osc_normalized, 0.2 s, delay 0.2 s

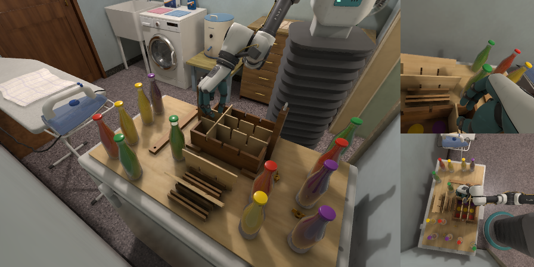R 547 -382 1035, 19 17 -97, 68 -73 1, 17, tips 15 31 125, 24 63 125, 7 63 125, -10 40 66, -21 39 59. Base. Camera 1038 -277 1425, -68 -22 -70, -28 96 -3

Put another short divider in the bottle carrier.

[0.037, -0.049, 0.008, 0.019, -0.009, 0.212, 0.63, 0.000, 0.000, 0.000, 0.000, 0.000, 0.000, 0.000, 0.000, 0.000, 0.000, 0.000, 0.000, 0.000, 0.000, 0.000, 0.000, 0.000, 0.000]
